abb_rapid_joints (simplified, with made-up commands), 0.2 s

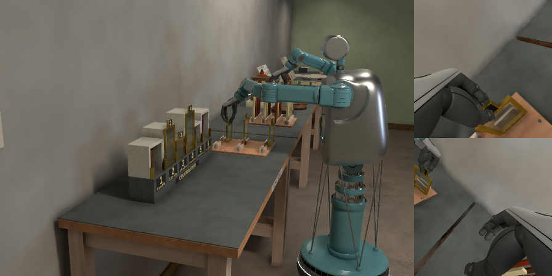R joints 145 81 -107 128 84 -82 48, 444 -336 264, 0 0 -100, 100 -1 0, 56, tips 14 11 124, 21 82 126, 4 82 126. L joints 100 0 -91 60 58 -70 62, 655 -37 121, -1 0 -100, -100 7 1, 5, tips 15 -36 125, 22 -56 126, 4 -56 126. Torso joints 235. Base. Camera 54 2225 612, 30 -92 -25, -95 -31 1
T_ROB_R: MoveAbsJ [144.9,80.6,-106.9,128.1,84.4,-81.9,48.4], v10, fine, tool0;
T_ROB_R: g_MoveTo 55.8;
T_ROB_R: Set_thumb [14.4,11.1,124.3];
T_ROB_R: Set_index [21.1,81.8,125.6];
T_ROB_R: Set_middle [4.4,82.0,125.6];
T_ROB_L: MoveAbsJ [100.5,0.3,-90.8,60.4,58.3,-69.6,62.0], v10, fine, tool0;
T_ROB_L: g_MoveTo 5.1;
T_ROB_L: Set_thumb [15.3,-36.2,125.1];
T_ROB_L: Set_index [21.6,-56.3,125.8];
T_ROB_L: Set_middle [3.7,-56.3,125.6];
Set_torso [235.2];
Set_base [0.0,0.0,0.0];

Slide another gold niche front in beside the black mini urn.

T_ROB_R: MoveAbsJ [144.9,80.6,-106.9,128.2,84.4,-81.9,48.4], v10, fine, tool0;
T_ROB_R: g_MoveTo 56.1;
T_ROB_R: Set_thumb [14.6,11.1,124.3];
T_ROB_R: Set_index [21.1,82.0,125.6];
T_ROB_R: Set_middle [4.3,82.6,125.6];
T_ROB_L: MoveAbsJ [101.4,0.3,-90.1,60.6,58.9,-70.5,61.6], v50, fine, tool0;
T_ROB_L: g_MoveTo 0.0;
T_ROB_L: Set_thumb [16.7,-54.0,119.1];
T_ROB_L: Set_index [20.5,-48.3,122.2];
T_ROB_L: Set_middle [4.7,-51.2,123.7];
Set_base [0.0,0.1,0.0];
